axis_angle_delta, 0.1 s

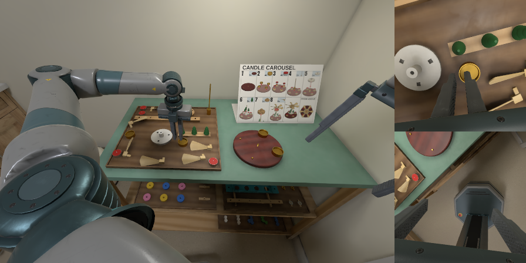R 453 -45 310, -10 25 -96, -20 -95 -22, 128. L 458 456 52, 0 0 -100, 53 -85 0, 17. Base. Head 40 43. Camera 118 55 570, 56 47 -68, 64 -77 0

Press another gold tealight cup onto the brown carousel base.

right position: 0.0 0.0 0.0
left position: 0.0 0.0 -2.1; rotation: 0.12 -0.99 0.02 0.1
base: 0.0 0.0 0.0
